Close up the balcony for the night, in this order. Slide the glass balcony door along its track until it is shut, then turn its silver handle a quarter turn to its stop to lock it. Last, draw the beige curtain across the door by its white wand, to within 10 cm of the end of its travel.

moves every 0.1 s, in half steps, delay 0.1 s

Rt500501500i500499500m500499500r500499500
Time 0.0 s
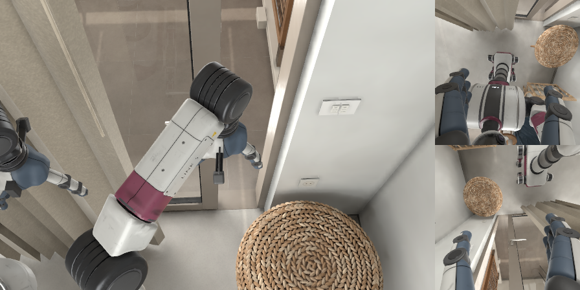C561 R502688343500600500400500496126t500425645i523574647m500574647r477574647e458668289 L415695332500600500600500504126t500576645i523426647m500426647r477426647e356670289

R506508506501502497500t500509500i500491500m500491500r500491500
R517522518503506495500t500512500i500488500m500488500r500488500
R529538530506508494500t500511499i500489499m500489499r500489499
R539550542508510491500t500508499i500490499m500490499r500490499
R548560547511514488500t500507500i500489500m500489500r500489500
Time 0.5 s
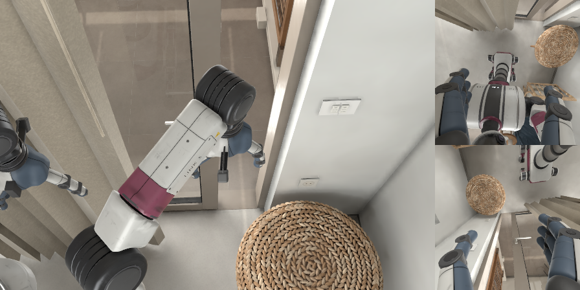C561 R505692347503600502400503499108t500436645i523562647m500562647r477562647e458668290 L415695331500600500600500504126t500576645i523426647m500426647r477426647e356670289

R552570554512516485500t500506500i500488500m500488500r500488500e488510527
R551574557514516485500t500507500i500488500m500488500r500488500e487512532
R550576559516516484500t500507499i500488500m500488500r500488500e492512532
R550578559518516485500t500508499i500488500m500488500r500488500e494512532
R547580558519514487500t500509500i500488500m500488500r500488500e496514533
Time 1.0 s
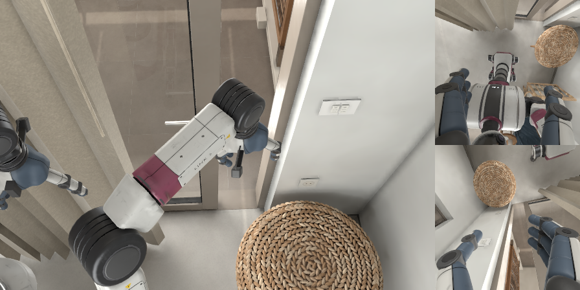C561 R520713363517598513402515516079t500446645i523543647m500543647r477543647e457671298 L415695332500600500600500504126t500576645i523426647m500426647r477426647e356670289

R543582559520514489500t500510500i500489500m500489500r500489500e499516534
R539582561521514489500t500511500i500495500m500495500r500495500e499516536
R536584562524516490500t500511500i500496500m500496500r500496500e501516535
R531586561525514494500t500511500e508518535
R526586563528514497500t500501500i500499500m500499500r500499500
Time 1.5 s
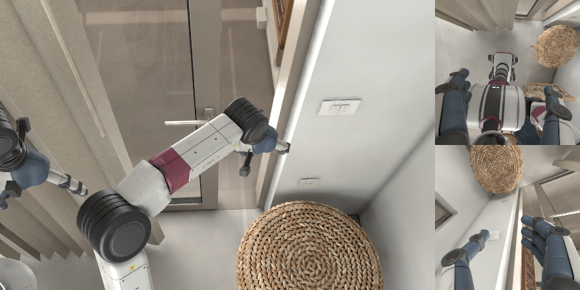C561 R531735380528592527407519532054t500460645i523532647m500532647r477532647e457675308 L415695332500600500600500504126t500576645i523426647m500426647r477426647e356670289

R520588565531514498500t500508499i500494499m500494499r500494499
R509586564532516502500t500504500i500499500m500499500r500499500
R500582561534516506500t500505500
R493576559535514509500t500506499i500498500m500498500r500498500
R485568556534512514500t500502500i500501500m500501500r500501500
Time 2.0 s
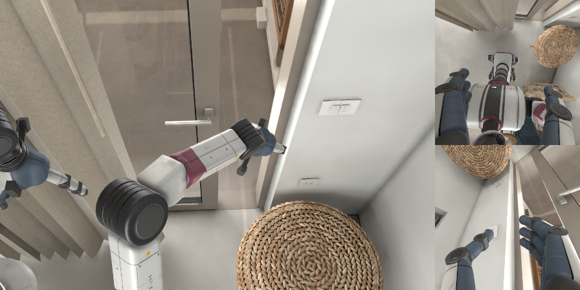C561 R534758397532582547413506548045t500467645i523529646m500529646r477529646e463679316 L415695332500600500600500504126t500576645i523426647m500426647r477426647e356670289

R479558549532512519500
R471550546530512521500
R465542541529512522500
R463534540529512524500
R462528536526510527500
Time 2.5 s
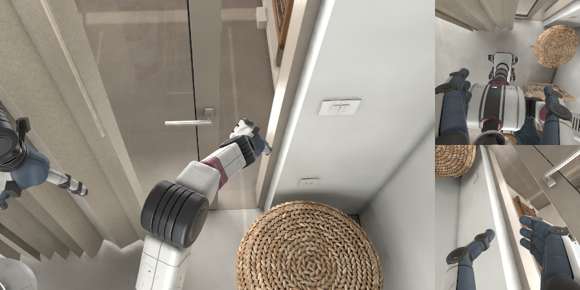C561 R528771409526573563420480556044t500468645i523530646m500530646r477530646e482681315 L415695332500600500600500504126t500576645i523426647m500426647r477426647e356670289

R460524532525510530500e624538473
R456518532523510530500e623552476
R455514530523510530500e609562480
R456512527521510531500e593566488
R456508527519508532500e580568492
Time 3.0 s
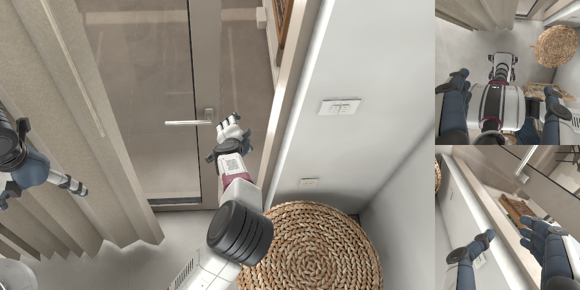C561 R516777418515562577437446556044t500468645i523530646m500530646r477530646e511692310 L415695331500600500600500504126t500576645i523426647m500426647r477426647e356670289

R456504525520508533500e566568497
R457504523518510534500e555566500
R455502524516508535500
R455502522515508533500
R456500521515508533500
